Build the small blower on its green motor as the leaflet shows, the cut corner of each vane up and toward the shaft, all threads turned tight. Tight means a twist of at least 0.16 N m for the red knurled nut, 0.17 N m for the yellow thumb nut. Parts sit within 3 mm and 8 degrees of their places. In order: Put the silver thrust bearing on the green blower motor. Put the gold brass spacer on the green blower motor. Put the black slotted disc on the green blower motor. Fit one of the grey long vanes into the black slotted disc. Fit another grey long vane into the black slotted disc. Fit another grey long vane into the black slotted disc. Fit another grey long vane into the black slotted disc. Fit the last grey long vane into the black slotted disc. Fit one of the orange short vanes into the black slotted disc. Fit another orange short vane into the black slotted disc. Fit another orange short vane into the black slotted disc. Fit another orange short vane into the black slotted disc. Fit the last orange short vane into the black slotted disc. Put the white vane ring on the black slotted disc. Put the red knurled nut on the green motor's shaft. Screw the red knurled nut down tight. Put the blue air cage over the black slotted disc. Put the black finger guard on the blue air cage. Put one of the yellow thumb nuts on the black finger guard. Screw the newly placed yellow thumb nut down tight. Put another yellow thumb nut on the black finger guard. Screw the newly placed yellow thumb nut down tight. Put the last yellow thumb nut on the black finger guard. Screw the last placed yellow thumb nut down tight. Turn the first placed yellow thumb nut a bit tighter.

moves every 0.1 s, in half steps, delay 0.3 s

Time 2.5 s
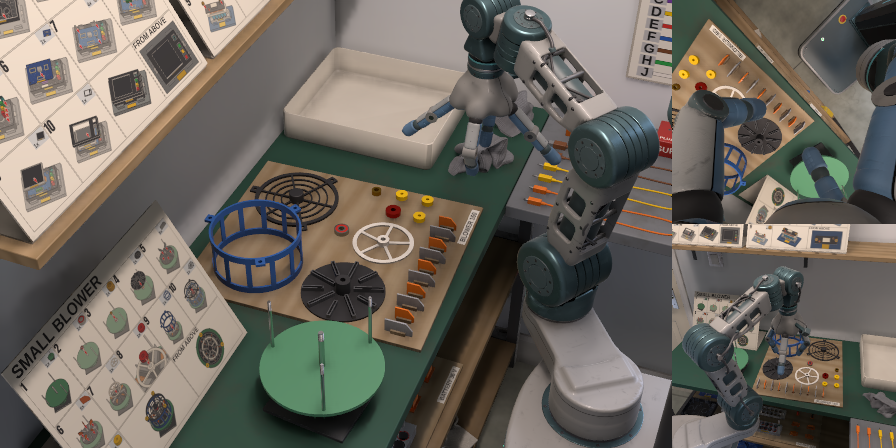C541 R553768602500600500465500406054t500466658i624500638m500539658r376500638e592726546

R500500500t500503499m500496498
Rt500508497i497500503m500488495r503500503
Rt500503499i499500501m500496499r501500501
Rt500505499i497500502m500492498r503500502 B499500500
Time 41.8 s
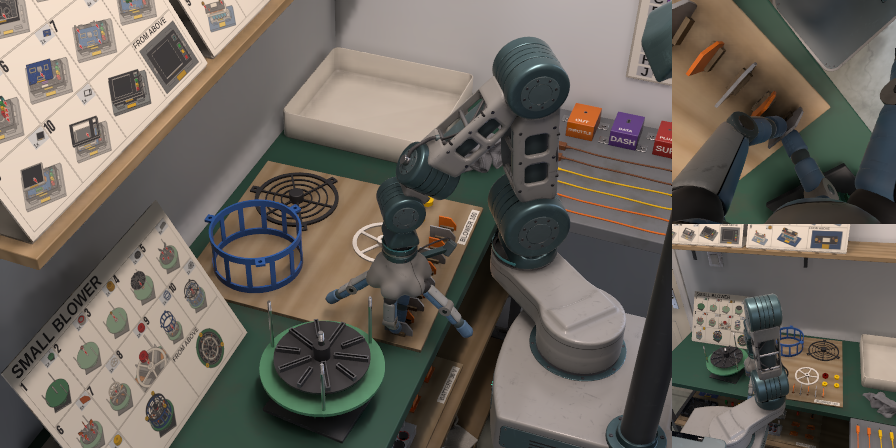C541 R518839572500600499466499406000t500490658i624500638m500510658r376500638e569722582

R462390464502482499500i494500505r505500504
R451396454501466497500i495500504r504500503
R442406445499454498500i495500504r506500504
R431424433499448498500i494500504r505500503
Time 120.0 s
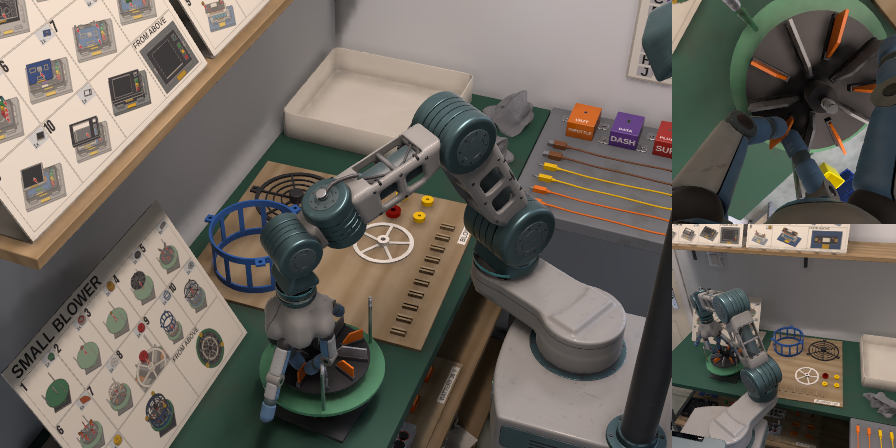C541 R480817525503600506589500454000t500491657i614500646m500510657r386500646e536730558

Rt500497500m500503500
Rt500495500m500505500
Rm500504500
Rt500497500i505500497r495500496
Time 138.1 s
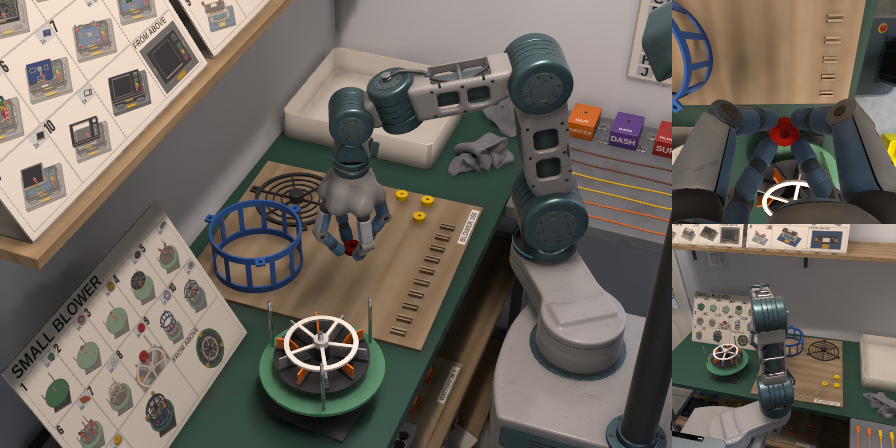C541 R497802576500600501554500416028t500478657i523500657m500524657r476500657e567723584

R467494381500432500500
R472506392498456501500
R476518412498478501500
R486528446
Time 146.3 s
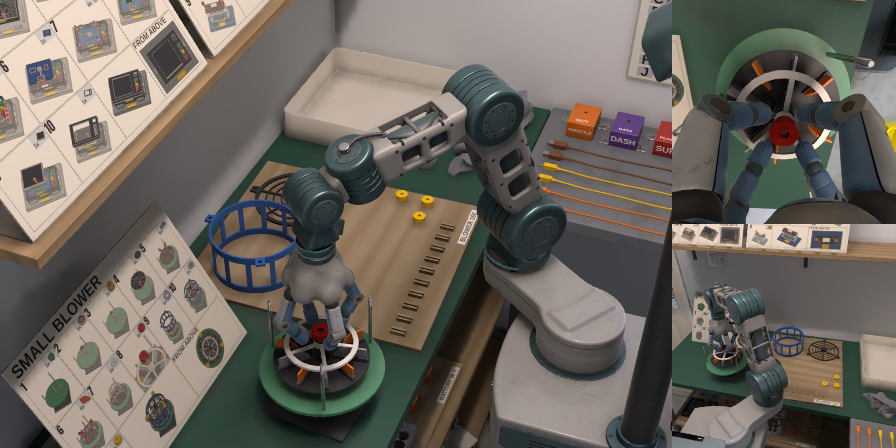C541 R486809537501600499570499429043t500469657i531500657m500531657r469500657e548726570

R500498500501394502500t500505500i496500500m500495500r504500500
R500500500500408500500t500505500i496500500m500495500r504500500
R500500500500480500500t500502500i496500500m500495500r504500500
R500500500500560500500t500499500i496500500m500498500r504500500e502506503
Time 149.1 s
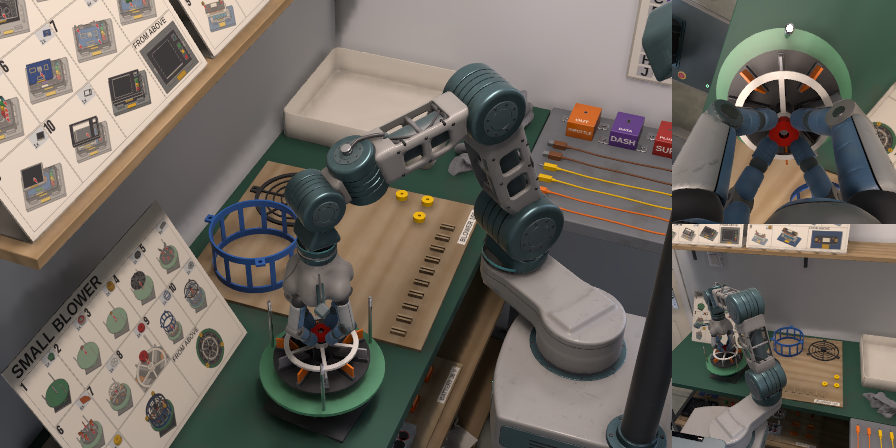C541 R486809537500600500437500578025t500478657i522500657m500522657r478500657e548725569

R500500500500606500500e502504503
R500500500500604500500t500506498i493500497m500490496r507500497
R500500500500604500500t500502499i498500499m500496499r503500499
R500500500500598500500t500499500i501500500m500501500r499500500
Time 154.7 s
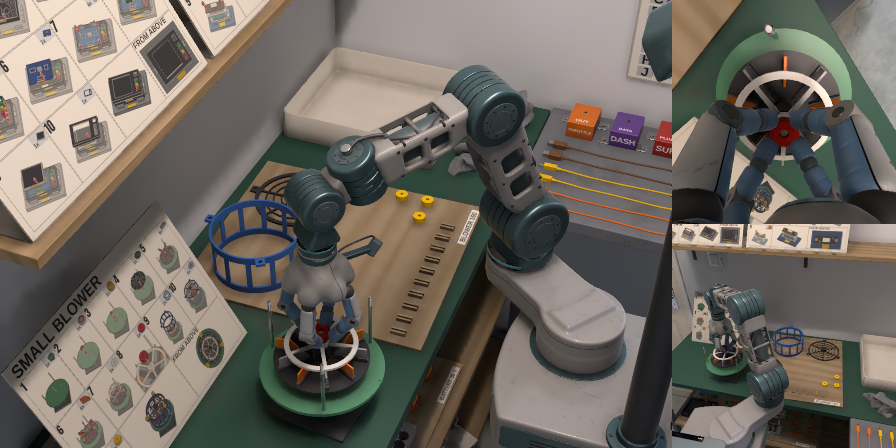C541 R486809537500600500451500413025t500478657i522500657m500522658r478500657e548726570

R500500500500604500500
R500500500500604500500
R501500502500606500500
R501500502500606500500
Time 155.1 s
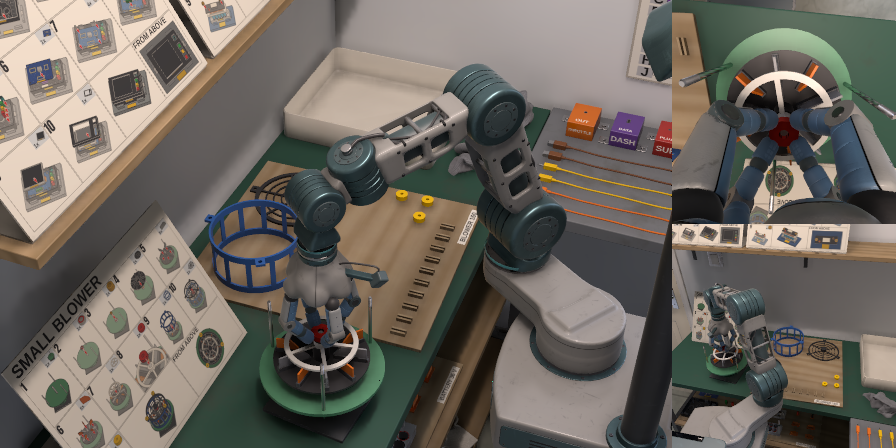C541 R486809537500600500402500482025t500478657i522500657m500522658r478500657e548726569

R500500500500604500500
R500500500500604500500
R501500502500604500500
R501500502500604500500e502506503
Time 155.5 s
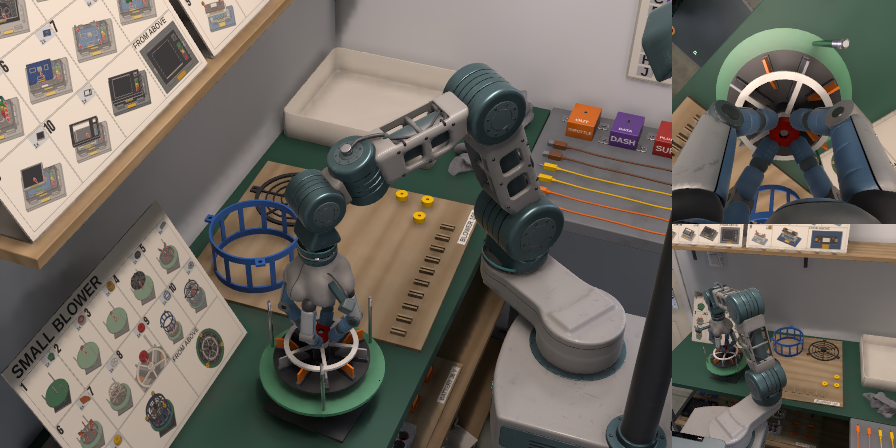C541 R486810537500600500412500548025t500478657i522500657m500522658r478500657e548725569

R501500502500606500500
R501500502500606500500
R500500500500604500500
R501500502500604500500t500506498i491500496m500490496r509500496
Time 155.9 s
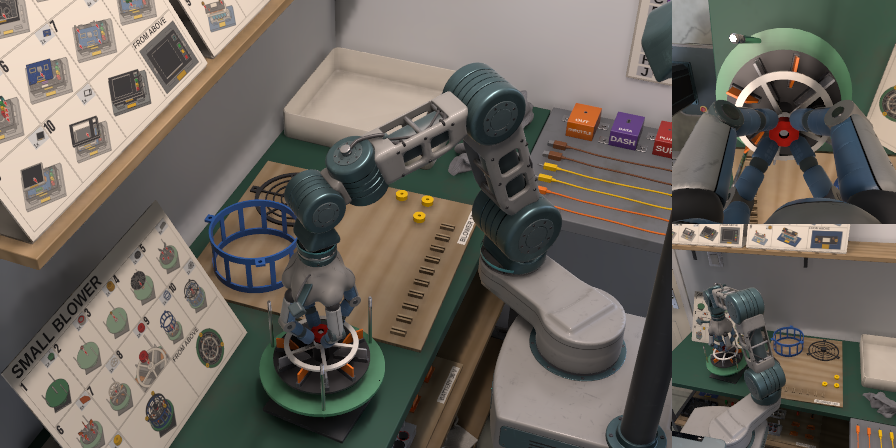C541 R486810537500600500471500596025t500478657i522500657m500522658r478500657e548726569

R501500502500606500500t500502499i497500499m500497499r503500499
R500500500500598500500t500499500i501500500m500501500r499500500
R500500500500562500500t500497500i503500500m500503500r497500500
Rt500495500i505500500m500505500r495500500
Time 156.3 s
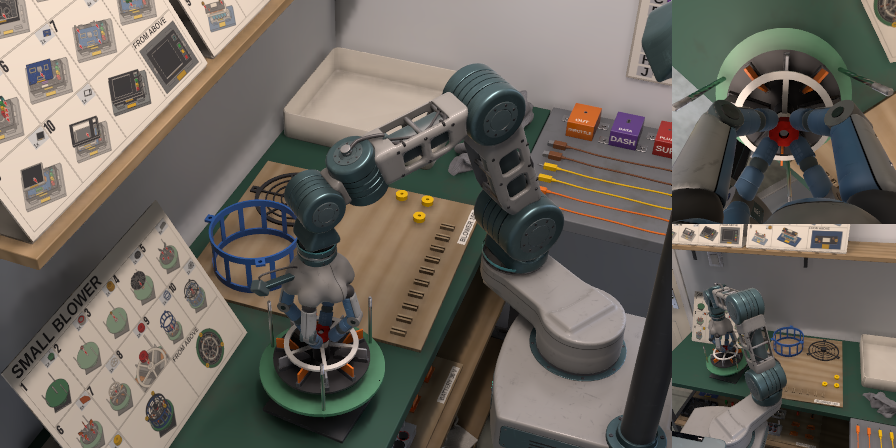C541 R486810537500600500547500588025t500478657i522500657m500522658r478500657e548726569

Rt500492500i508500500m500509500r491500500
Rt500494500m500506500r494500500
R500500500500500500500i504500500r497500500
R500500500500494500500
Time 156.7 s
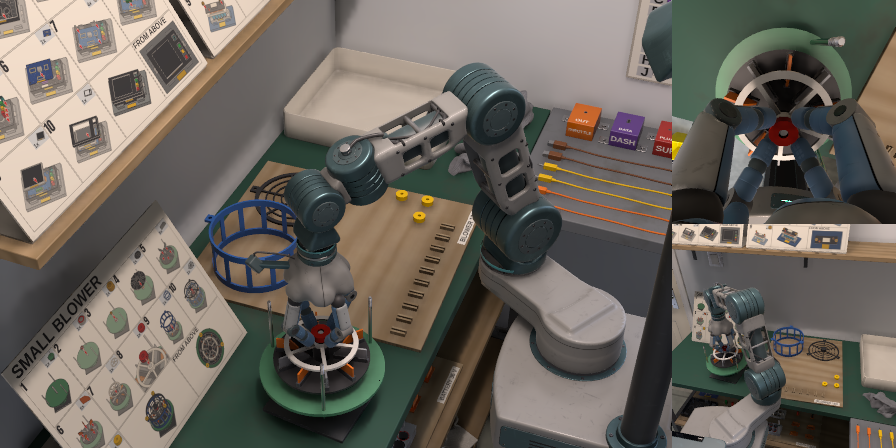C541 R486810537500600500576500565037t500472658i527500657m500528658r472500657e548725569

R500500500500456500500
R500500500500416500500
R500500500500398500500
R500500500500396500500
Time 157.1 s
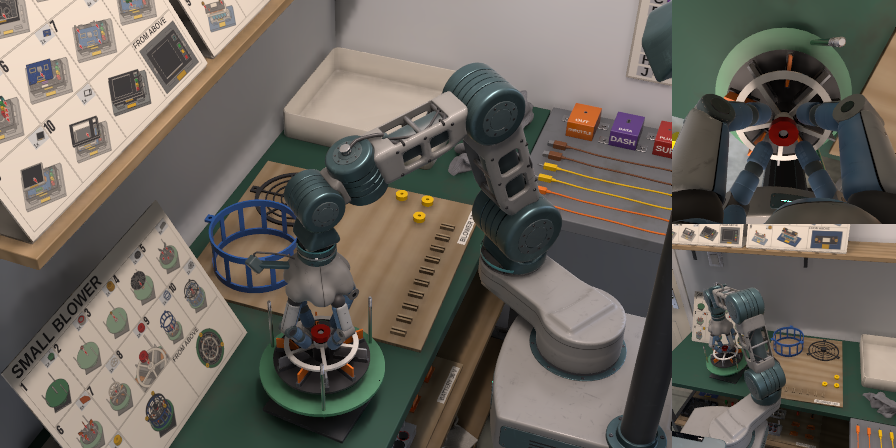C541 R486810537500600500572500569043t500469658i531500657m500531658r469500657e548725569

R500498500500396500500
R500498500500396500500
R500500500500396500500
R500500500500396500500
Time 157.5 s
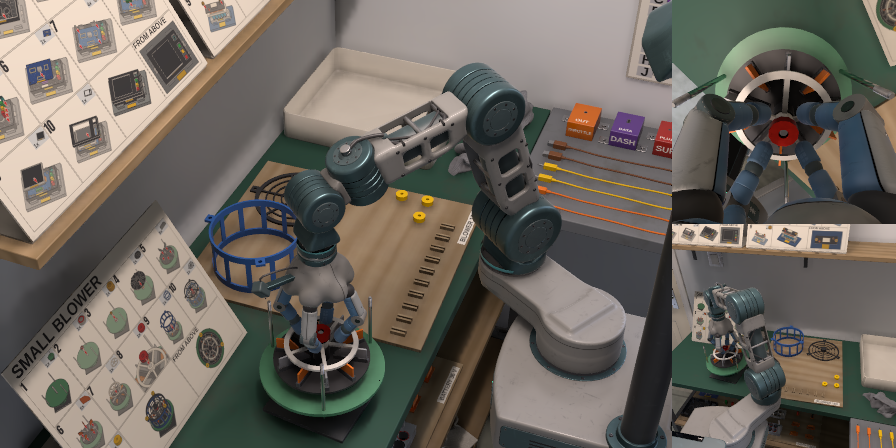C541 R486810537500600500497500600043t500469658i531500657m500531658r469500657e548725569

R500500500500396500500
R500500500499396498500
R500500500499396498500e500508504
R500500500498396501500
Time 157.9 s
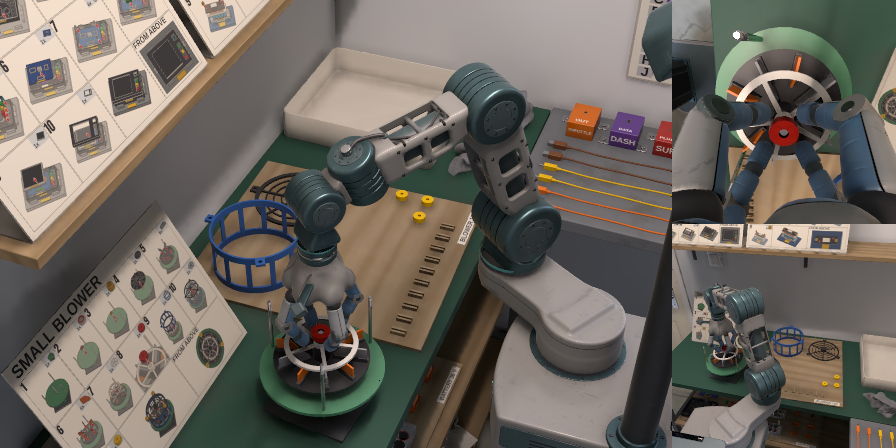C541 R486810537500600500435500576043t500469658i531500657m500531658r469500657e548725569

R503500501500396500500
R500500500500394500500
R499500498500394500500
R501500502500396500500
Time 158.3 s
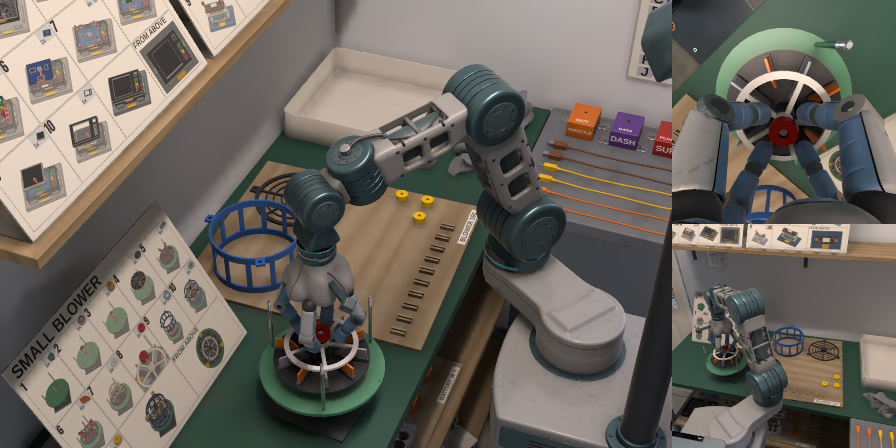C541 R486809537500600499400500508043t500469658i531500657m500531658r469500657e548726570

R500500500500396500500
R500500500500396500500
R500500500500396500500
R500500500500396500500
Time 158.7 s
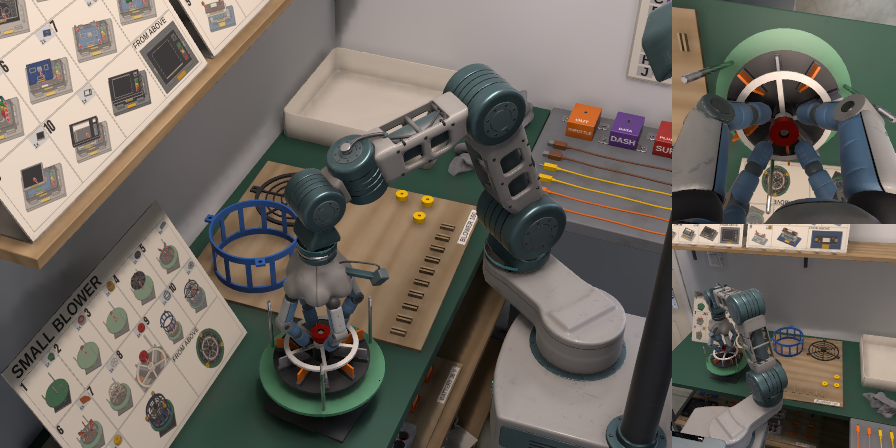C541 R486810537500600499424500435043t500469658i531500657m500531658r469500657e548726570

R500500500500396500500
R500500500500396500500
R500500500500396500500
R500500500500396500500
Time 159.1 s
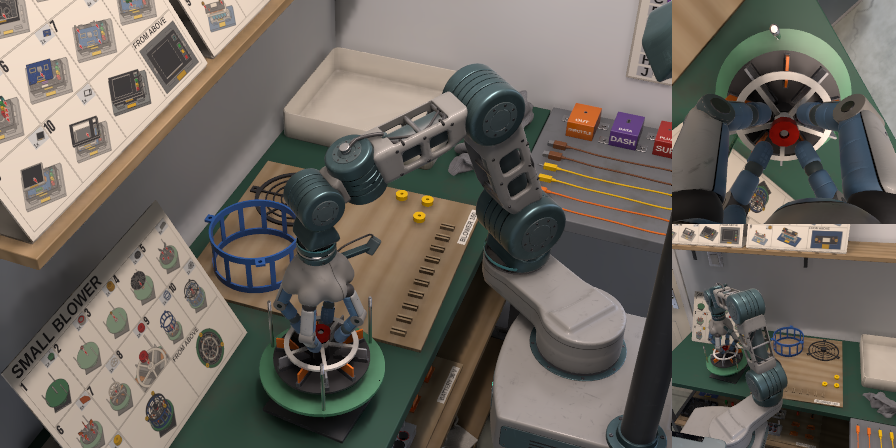C541 R486810537501600499491499400043t500469658i531500657m500531658r469500657e548726570

R500500500498396501500
R502500499498396501500t500505500i495500500m500494500r504500500
R500500500501396502500
R500498500501394502500t500505500i495500500m500494500r504500500e503506501
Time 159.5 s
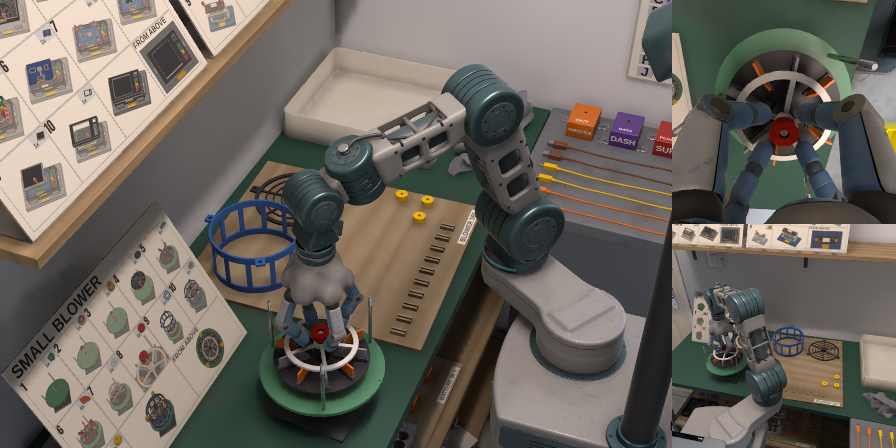C541 R486810537501600500564499423043t500469658i531500657m500531658r469500657e547726569

R500498500500394500500t500505500i495500500m500494499r504500500
R501500502500410500500t500505500i495500500m500494500r504500500
R499500498500482500500t500505500i495500500m500495500r504500500
R499500498500560500500t500500499i495500500m500500499r504500500
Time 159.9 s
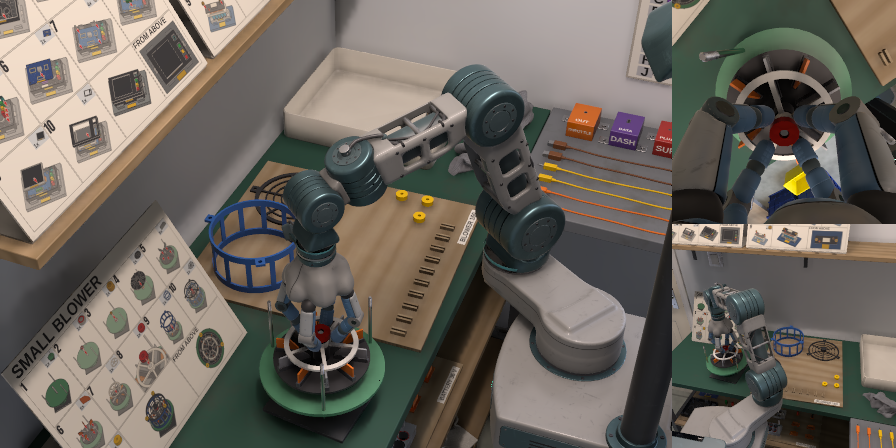C541 R486809537501600500600499490032t500474658i526500657m500525658r473500657e548727570

R500500500500598500500t500499499i500500499m500500499r505500500
R500500500500606500500t500503499i497500499m500495498r501500499
R500500500500606500500t500507498i492500497m500490497r506500497
R500500500500606500500t500510497i487500495m500486495r510500495
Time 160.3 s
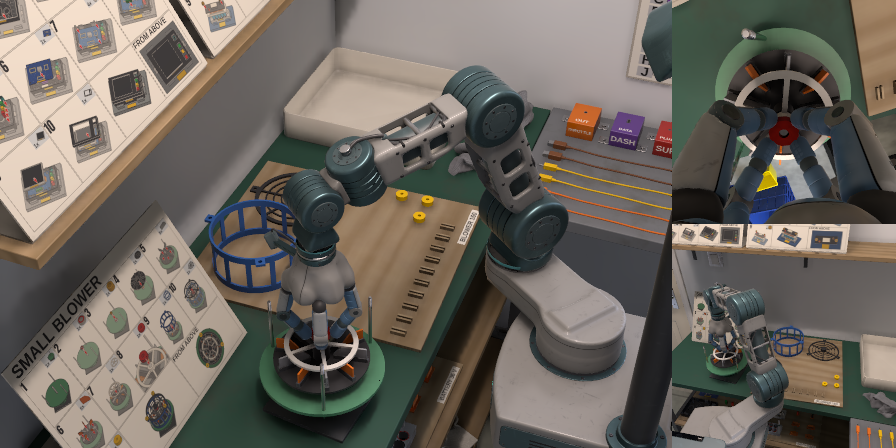C541 R486809537501600500599499487028t500477658i522500658m500523658r476500658e548726569

R500500500500604500500t500510496i486500493m500485493r513500494
R500500500500604500500
R500500500502604499500i487500494r511500495e501506502
R500500500502606499500
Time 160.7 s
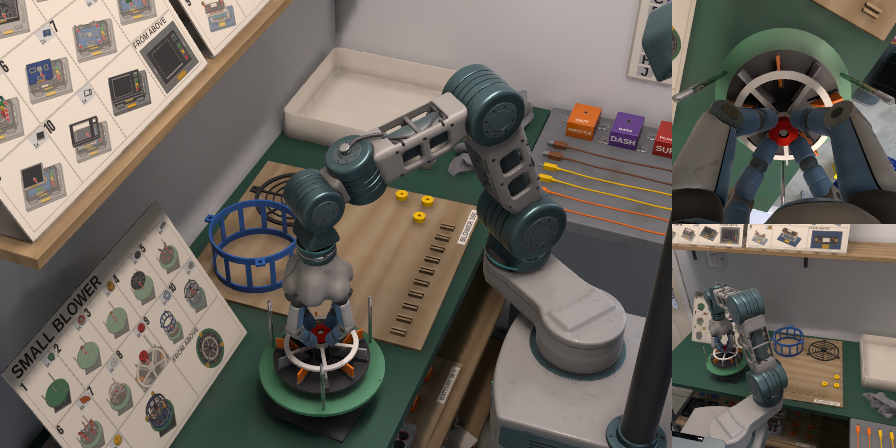C541 R486809537501600499561499421025t500478657i522500658m500522658r477500657e548726570

R500500500500606500500
R500500500500604500500
R500500500500604500500
R500500500500606500500
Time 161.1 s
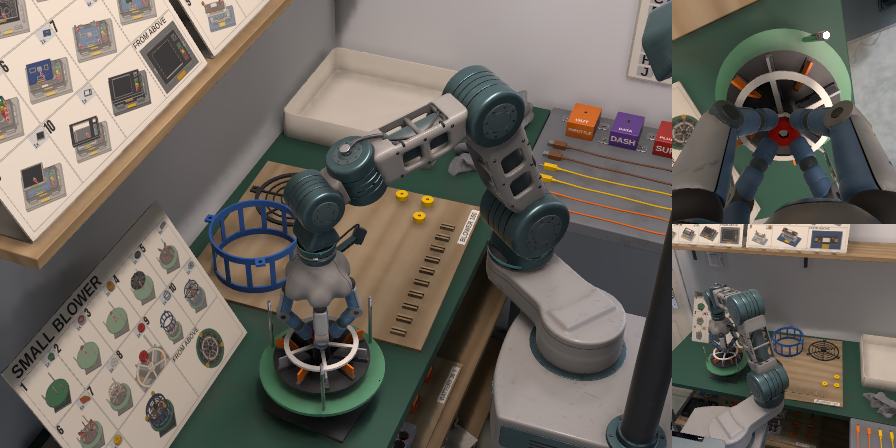C541 R486810537500600500487500401024t500478657i521500657m500522658r478500657e548727570

R501500502500606500500
R501500502500604500500
R501500502500604500500
R501500502500604500500
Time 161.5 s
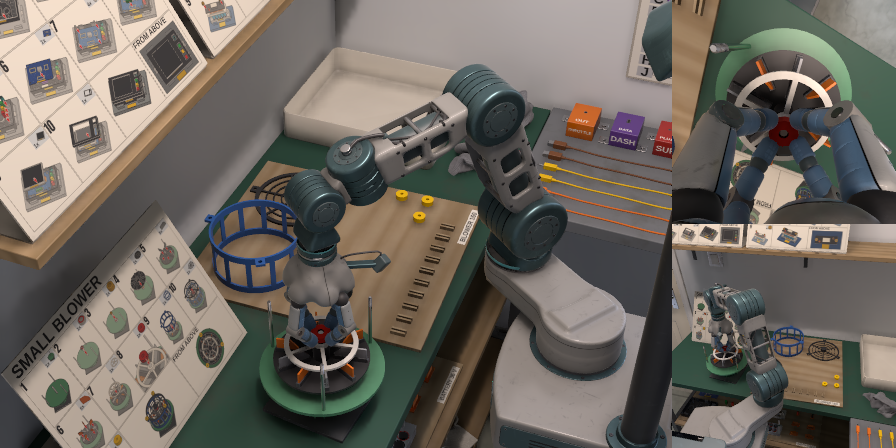C541 R486810537500600500421500439024t500478657i522500657m500522658r478500657e548726570

R501500502500606500500
R500500500500606500500
R500500500500604500500
R501500502500604500500
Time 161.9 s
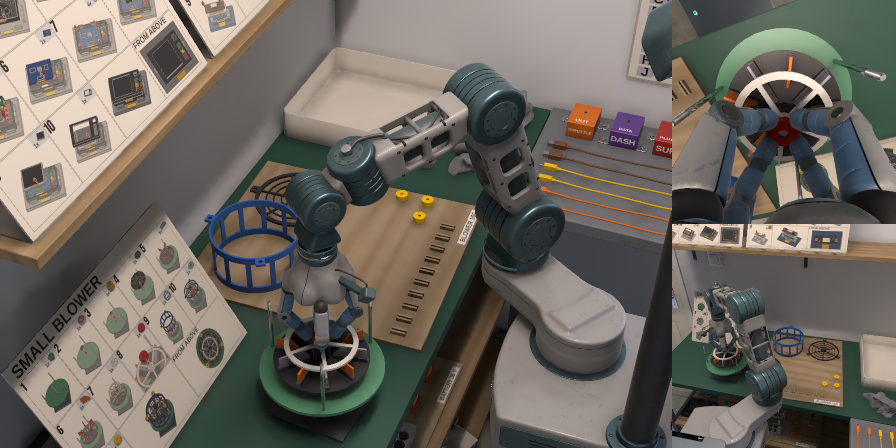C541 R486810537500600500401500511024t500478657i522500657m500522658r478500657e548725569

R501500502500604500500e498506501
R501500502500604500500
R501500502500606500500
R500500500500606500500
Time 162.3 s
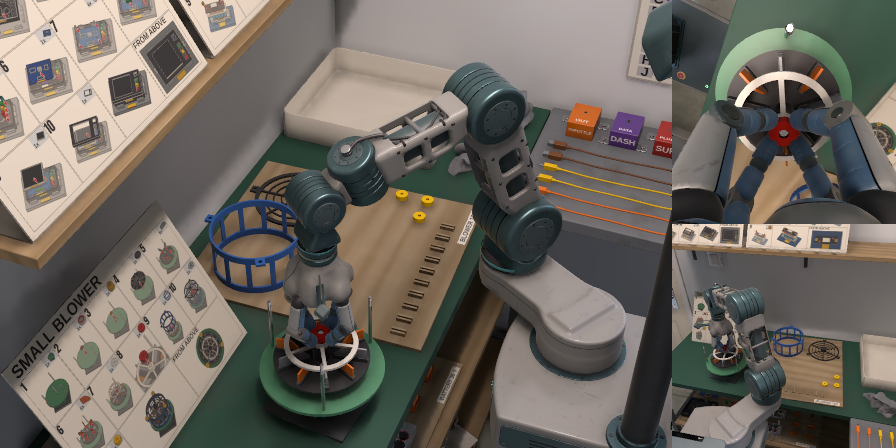C541 R486810537500600500445500584024t500478657i521500657m500522658r478500657e548726569

R500500500500604500500
R500500500500604500500t500507497i490500496m499489495r508500497
R500500500500606500500t500502499i497500499m500496499r503500499
R500500500500598500500t500499500i501500500m500501500r499500500
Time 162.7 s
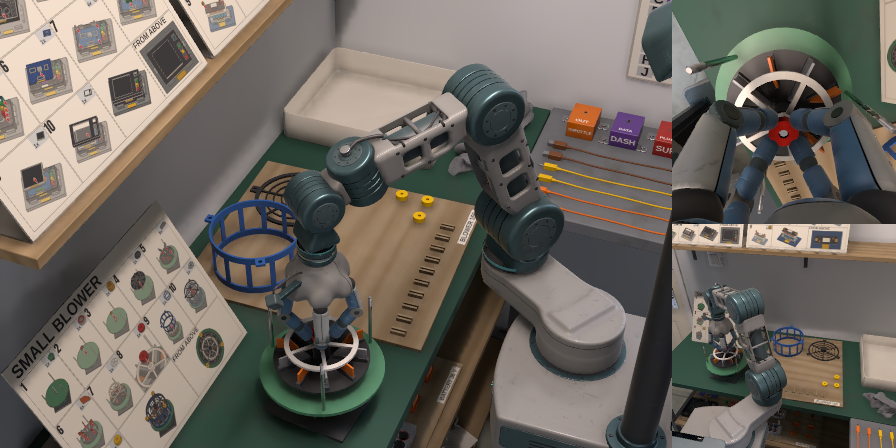C541 R486810537500600500520500598024t500478657i522500657m500522658r478500657e548726569

R500500500500562500500t500497500i503500500m500503500r497500500
Rt500495500i505500500m500505500r495500500
Rt500491500i509500500m500509500r491500500
Rt500494500i507500500m500507500r494500500
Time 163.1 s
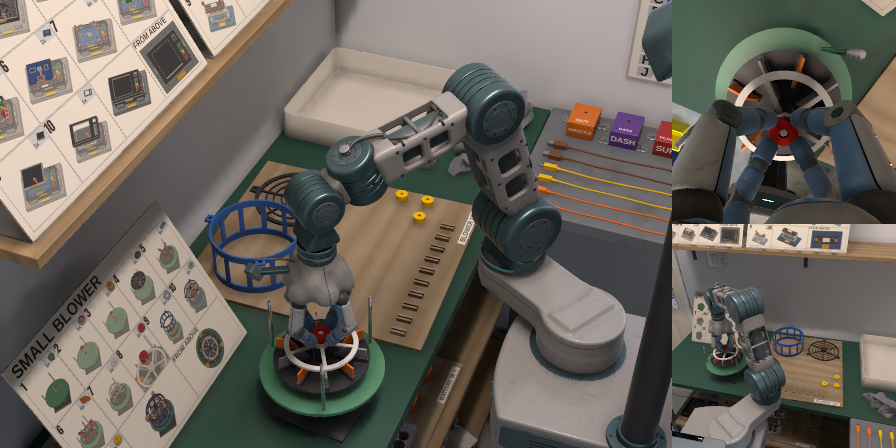C541 R486810537500600500573500568027t500477658i523500658m500523658r476500657e548725569

Ri504500500r497500500
R500500500500492500500
R500500500500458500500m500500499
R500500500500418500500
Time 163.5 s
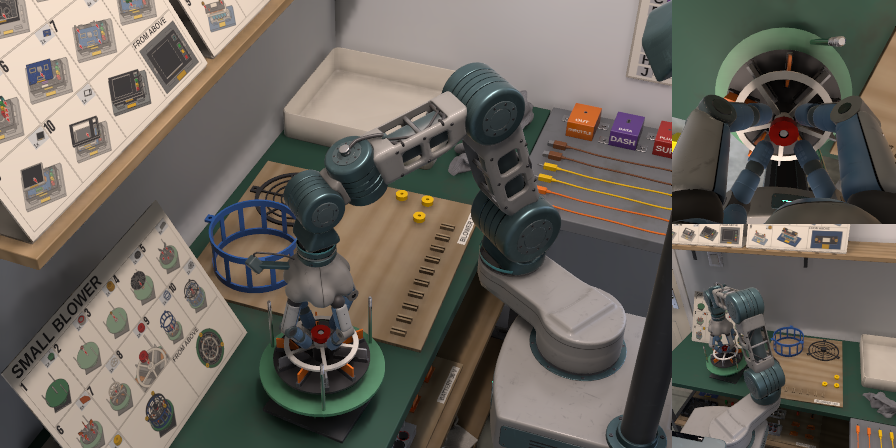C541 R486810537500600500576500565043t500469658i531500658m500531658r469500657e548725569

R500500500500398500500
R500500500500396500500
R500500500500396500500
R500500500498396501500
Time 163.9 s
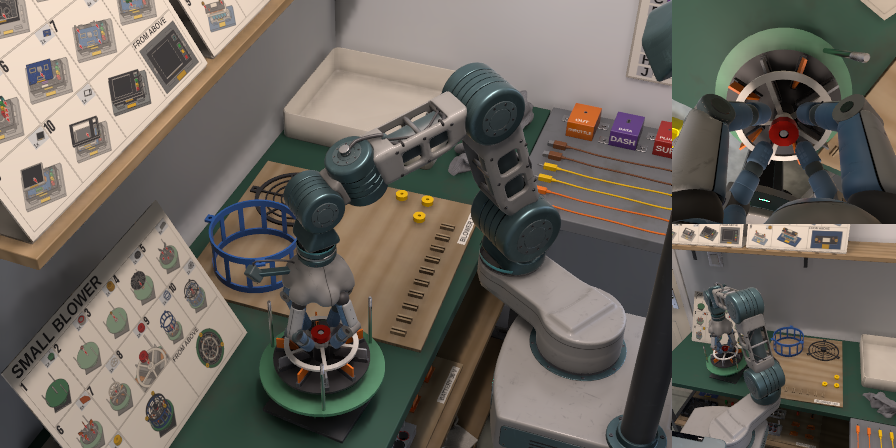C541 R486810537500600500544500590043t500469658i531500658m500531657r469500657e548725569

R500500500498394501500e500508504
R501500502500394500500
R503500501500396500500
R502500499500396500500
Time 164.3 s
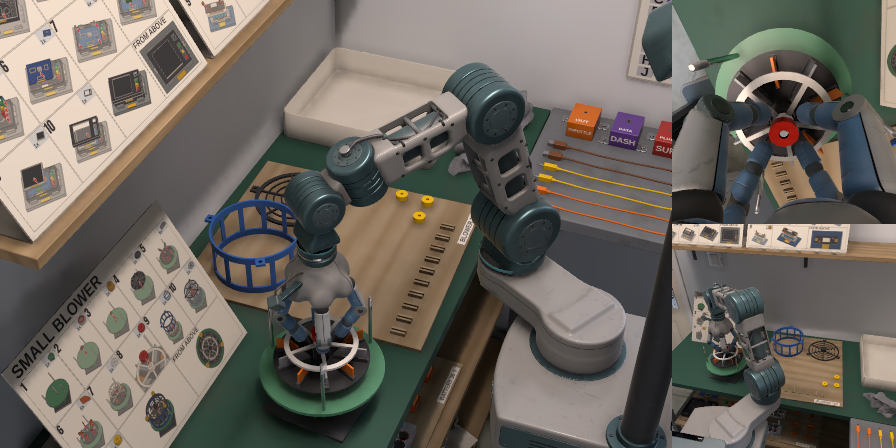C541 R486810537500600500459500591043t500469658i531500658m500531657r469500657e548726569

R500500500500396500500
R500500500500396500500
R500500500500396500500
R500500500500396500500
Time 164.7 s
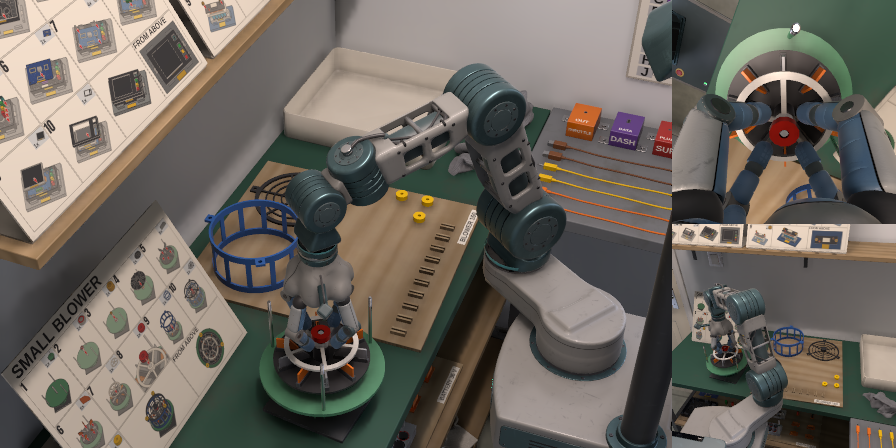C541 R486810537500600500411500545043t500469658i531500658m500531657r469500657e548726570

R500498500500396500500
R500500500500394500500
R500500500500394500500
R500500500500396500500
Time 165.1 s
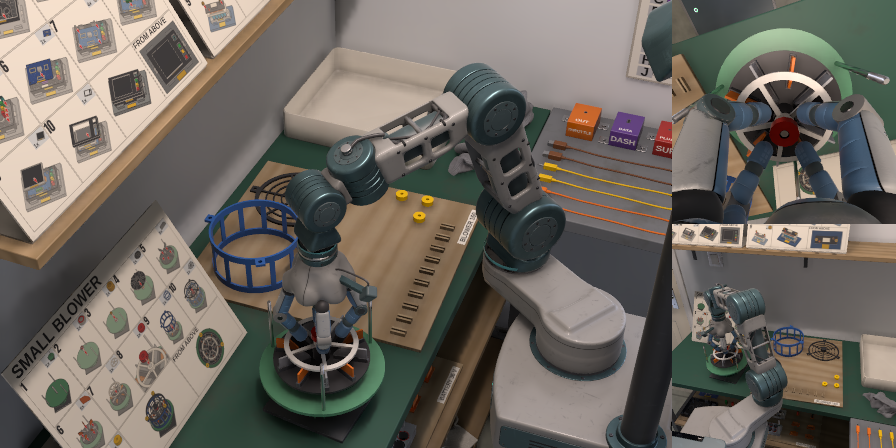C541 R487810537500600499405500470043t500469658i531500658m500531657r469500657e548726570

R500498500500396500500
R500500500500396500500
R500500500500396500500e501508502
R500500500500396500500
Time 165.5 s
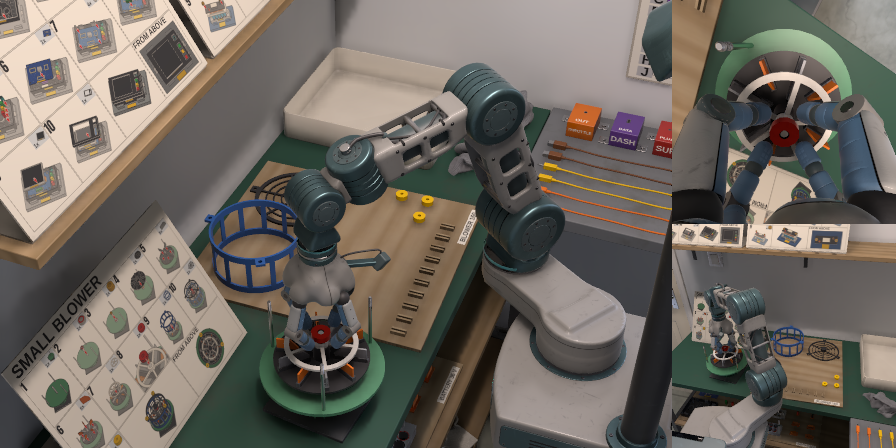C541 R486810537501600499454499411043t500469658i531500658m500531657r469500657e548726570

R500500500500396500500
R499500498500396500500
R500500500500396500500
R501500502498396501500
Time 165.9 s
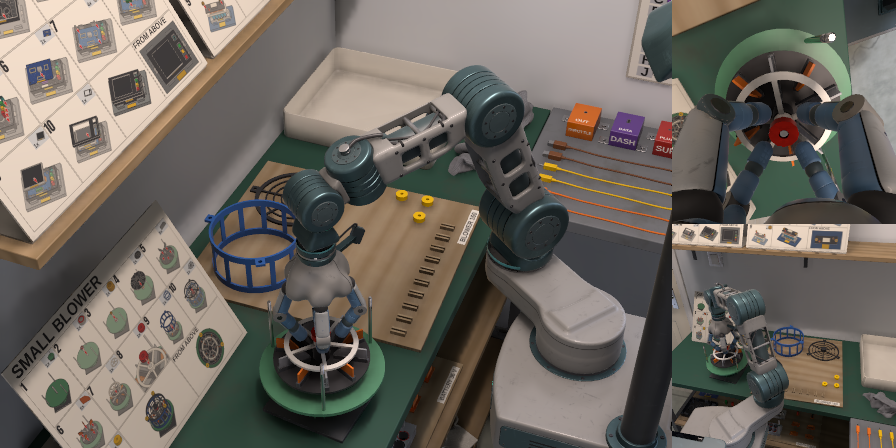C541 R487810537501600499530499404043t500469658i531500658m500531657r469500657e548727570

R500500500498394501500
R500500500499394503500t500505500i494500499m500496500r505500500
R500500500501396502500
R500500500500404500500t500505500i494500500m500496500r505500500
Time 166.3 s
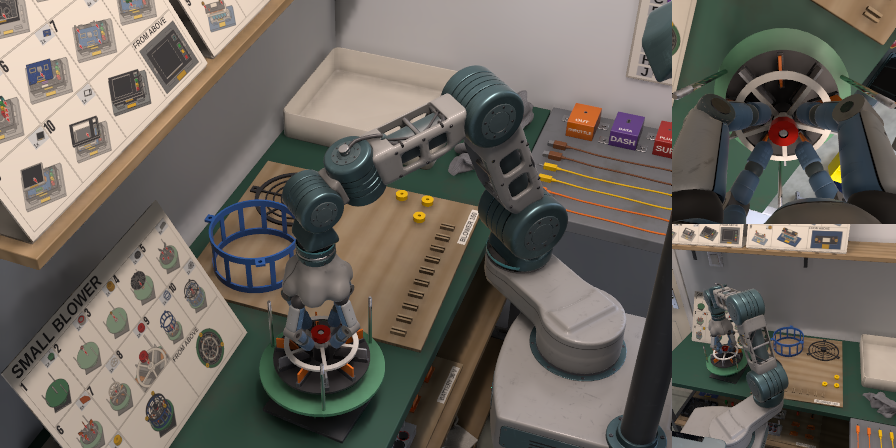C541 R486810537501600500592499462043t500469658i531500658m500531657r469500657e548727570

R500500500500438500500t500505500i495500500m500496500r505500500
Rt500505500i496500500m500496500r505500500
Rt500505500i495500500m500496500r505500500
Rt500500499i499500500m500496501r500500499
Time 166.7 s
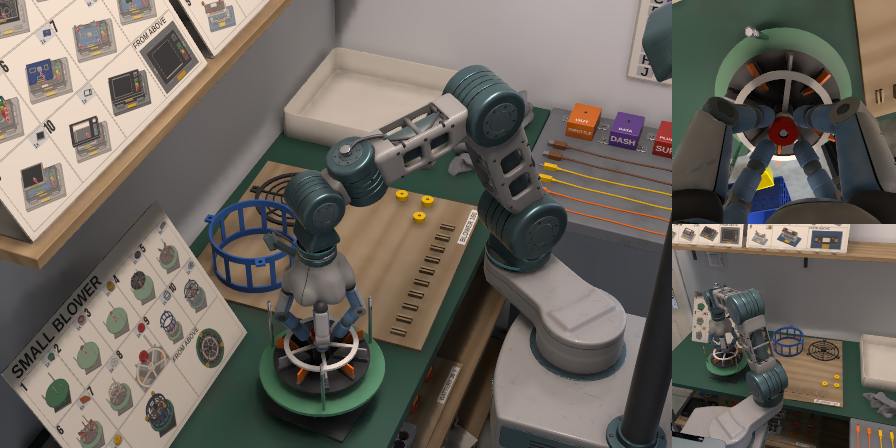C541 R486810537501600500597499523034t500474658i525500657m500527657r474500657e548726569

R500500500500508500500t500502499i498500499m500500501r502500499
R500500500500544500500t500507497i491500496m500493497r510500496
R500500500500584500500t500512495i484500492m500486492r517500492
R500500500500604500500t500514494i479500490m500480490r521500490
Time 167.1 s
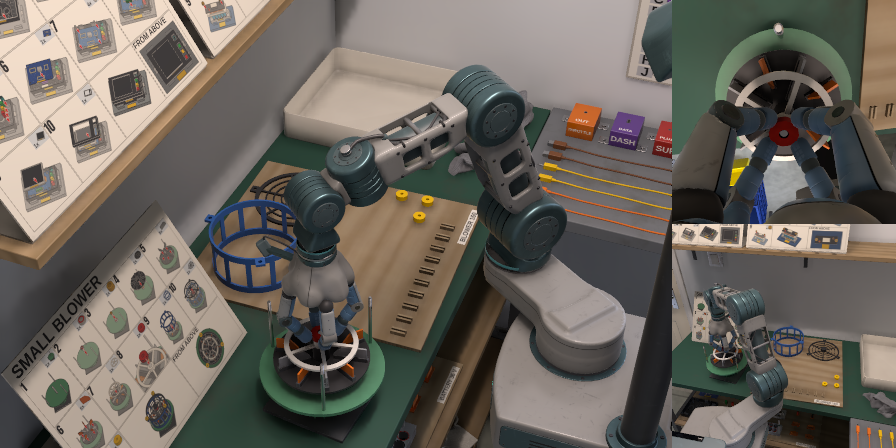C541 R486810537500600500596500526029t500476658i524500658m500524658r476500658e548726569

R503500501500608500500m500482490
R502498499500608500500r519500491e501504502
R500498500501606497500i481500490
R502498499499606498500
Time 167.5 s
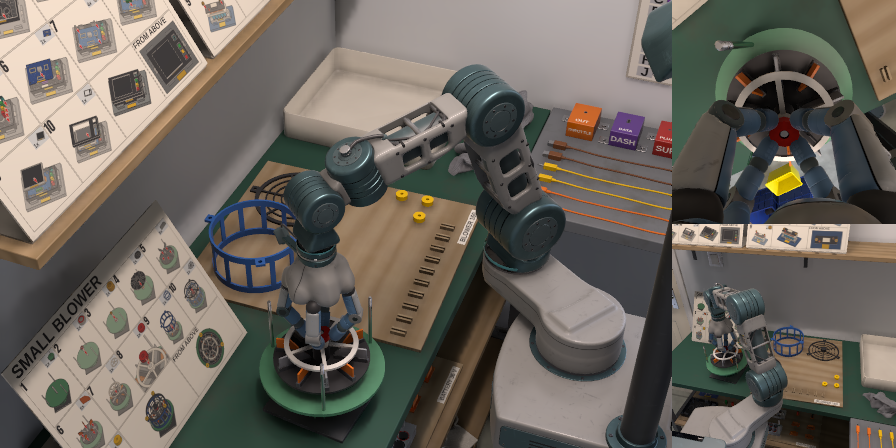C541 R486810537500600500594500466024t500479657i522500657m500522657r478500657e548726569

R500500500500608500500
R502498499500608500500
R500498500500606500500
R500500500500606500500
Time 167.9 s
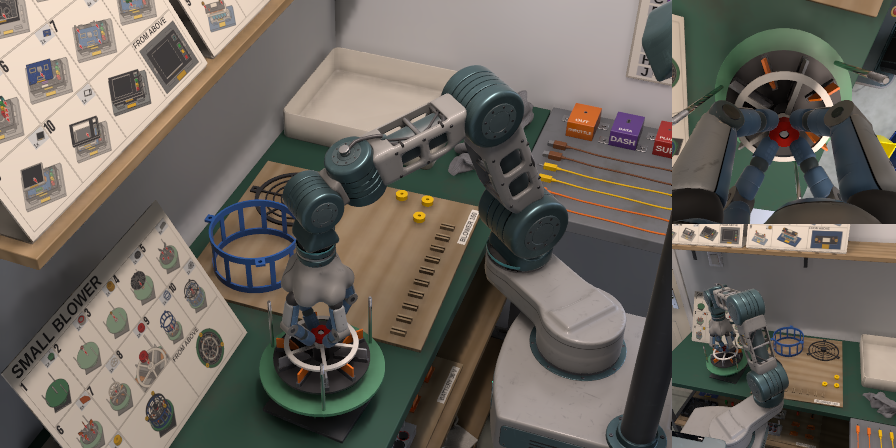C541 R486810537501600500542499409024t500479657i522500657m500522657r478500657e548726570

R500498500500608500500
R500498500499608498500
R500500500499608498500e499504503
R500500500500606500500
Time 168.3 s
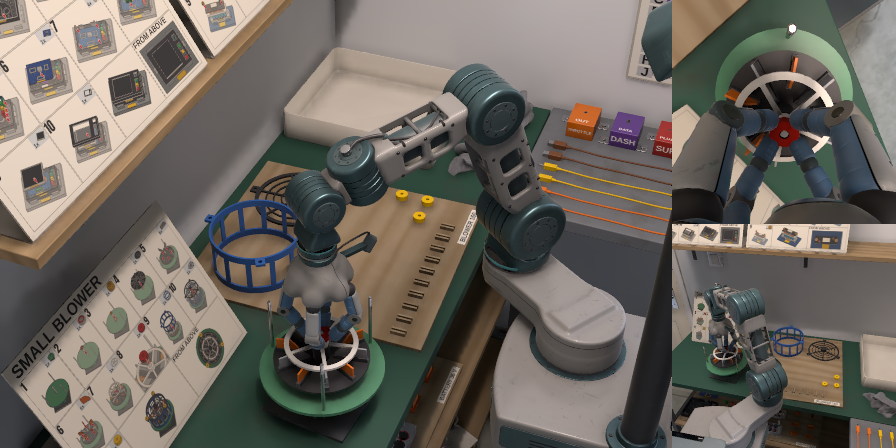C541 R486810537500600500464500407024t500479657i521500657m500522657r478500657e548726569

R500498500500604500500
R500498500500590500500
R500498500500574500500
R500498500500568500500
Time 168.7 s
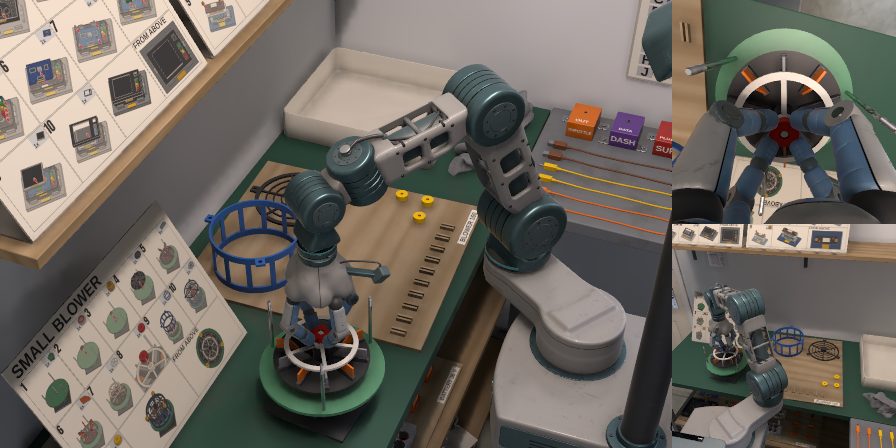C541 R486810537500600500405500469024t500479657i521500657m500522657r478500657e548726570

R498498501500564500500
R500500500500494500500
hold
hold
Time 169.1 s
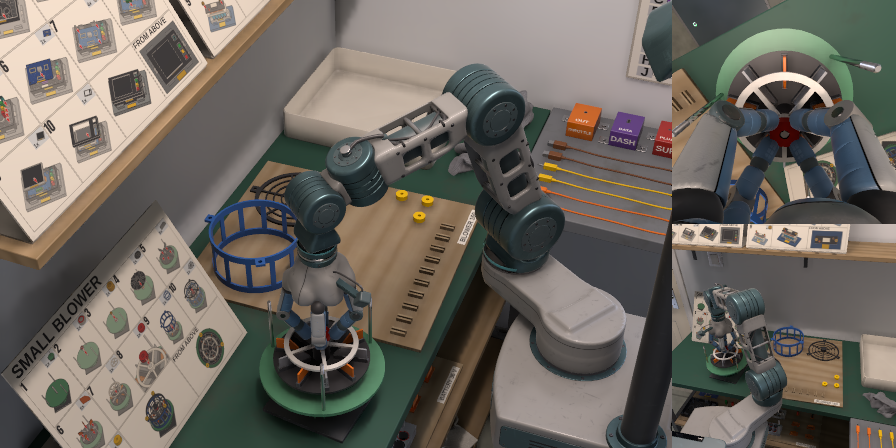C541 R487810537500600500401500514025t500479657i522500657m500523657r478500657e548726569

hold
hold
Rt500510495i483500492m500484492r517500492
Rt500504498i493500497m500493497r507500497
